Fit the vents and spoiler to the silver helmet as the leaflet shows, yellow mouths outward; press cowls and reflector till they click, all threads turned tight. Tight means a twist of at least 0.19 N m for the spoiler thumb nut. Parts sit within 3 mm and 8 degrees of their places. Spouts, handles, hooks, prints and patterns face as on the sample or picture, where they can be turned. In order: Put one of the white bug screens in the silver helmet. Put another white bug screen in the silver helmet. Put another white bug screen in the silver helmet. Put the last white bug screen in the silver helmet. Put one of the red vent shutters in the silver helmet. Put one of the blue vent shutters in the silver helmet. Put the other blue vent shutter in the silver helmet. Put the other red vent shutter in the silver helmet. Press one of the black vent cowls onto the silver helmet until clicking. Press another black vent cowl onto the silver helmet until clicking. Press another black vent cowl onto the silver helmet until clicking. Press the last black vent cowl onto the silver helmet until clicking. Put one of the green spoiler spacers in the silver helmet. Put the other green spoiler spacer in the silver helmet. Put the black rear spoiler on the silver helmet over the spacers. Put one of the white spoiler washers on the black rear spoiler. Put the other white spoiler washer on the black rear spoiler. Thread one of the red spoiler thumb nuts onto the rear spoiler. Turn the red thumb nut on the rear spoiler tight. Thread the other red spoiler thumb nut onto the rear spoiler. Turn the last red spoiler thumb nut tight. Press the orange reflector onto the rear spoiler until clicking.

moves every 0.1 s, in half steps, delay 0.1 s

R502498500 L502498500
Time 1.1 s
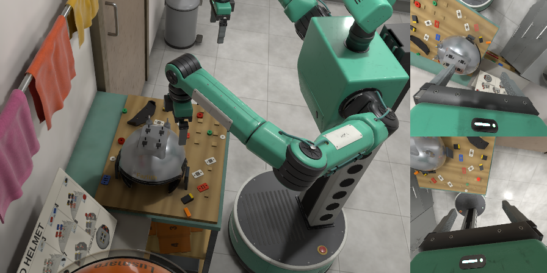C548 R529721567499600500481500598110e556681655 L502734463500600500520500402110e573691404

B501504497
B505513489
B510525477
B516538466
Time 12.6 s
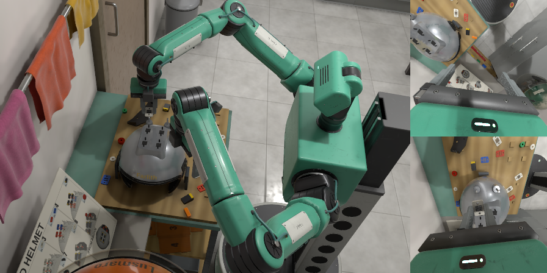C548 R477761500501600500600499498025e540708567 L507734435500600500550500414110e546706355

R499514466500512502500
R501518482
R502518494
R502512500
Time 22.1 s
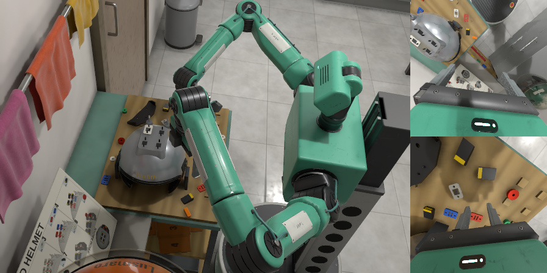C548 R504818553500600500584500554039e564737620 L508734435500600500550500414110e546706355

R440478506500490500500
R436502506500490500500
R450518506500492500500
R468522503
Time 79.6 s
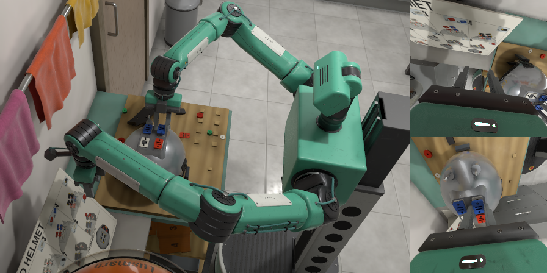C548 R488768491498597474600500490025e541719584 L445759424500600500510500600045e526710379

R502506500
R502508502
R502506502
hold
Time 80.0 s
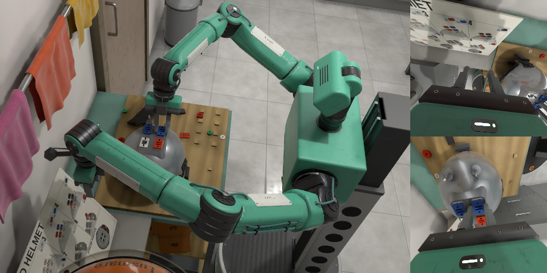C548 R488770491498597474600500490025e540720584 L445759424500600500510500600045e526710379

hold
R502500502500500500508
hold
hold
hold
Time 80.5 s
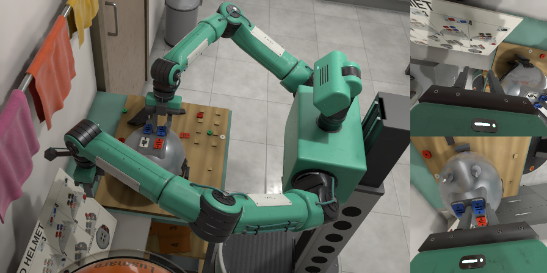C548 R488770491498597474600500490033e540720584 L445760424500600500510500600045e526710379

R504498500
hold
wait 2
R502486502
R502472504500502500500
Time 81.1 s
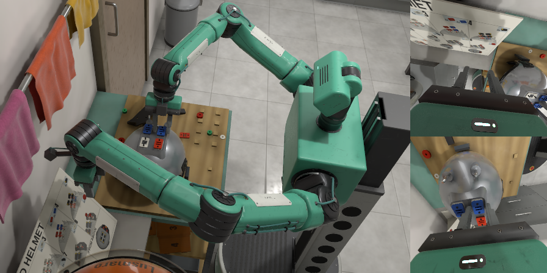C548 R488770491498597474600500490033e540720584 L445759424500600500510500600045e526710379

R506462512502510498500
R513462524504522494506
R526480549506534492500e529476529
R536506575508544490500e540482551
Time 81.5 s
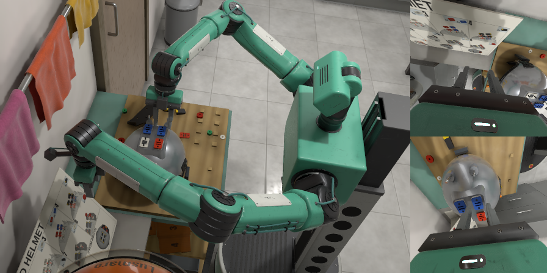C548 R490763494498597476598497479039e544715587 L445759424500600500510500600045e526710379

R541532587508552488500e542494559
R539548585508556488500e540502557
R534564577510556488500e534508549
R532572571510554490500e527510541
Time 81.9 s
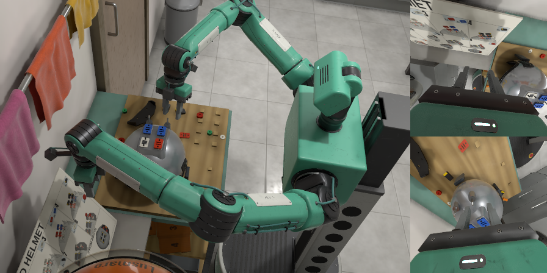C548 R497771512498598482583492444039e553715599 L445759424500600500510500600045e526710379

R530582565510556490500e521514535
R528586559510556492500e515516528
R526590555510556492500e511518524
R526590553510556494500e507518518
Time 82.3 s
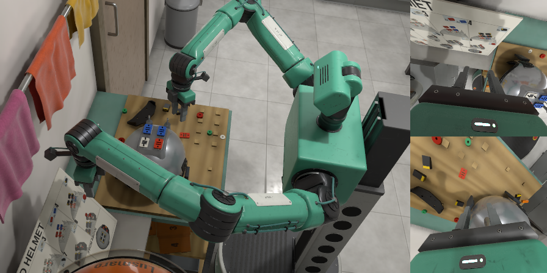C548 R503789525499599490553492416039e558717606 L445759424500600500510500600045e526710379

R526590551510556494500e505518516
R527588545510554496500e500518512
R523582539508550498500e496518506
R519576531508546498500e490522502
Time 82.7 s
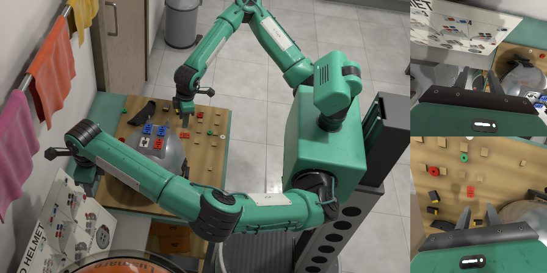C548 R508808535500600497516497401039e559721609 L445759424500600500510500600045e526710379

R513562522506534498500e486534504
R508548512504524500500e486544508
R506532506502516500500e490534508
R504520502
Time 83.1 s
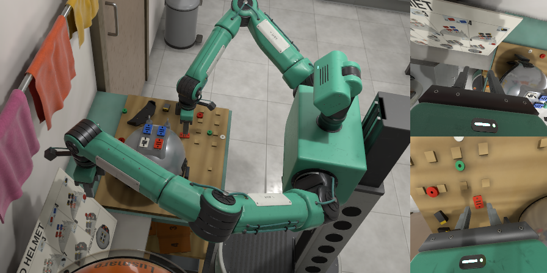C548 R510821539500600500492500400039e557728611 L445759424500600500510500600045e526710379

R502508500
hold
hold
hold
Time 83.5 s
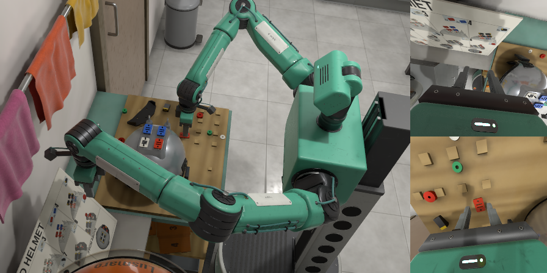C548 R510823540500600500491500400039e556729611 L445759424500600500510500600045e526710379

hold
R500500500500498502500
R500504498500494502500
R498512498500486500500
R498518498500484500500
R498524498500488500500
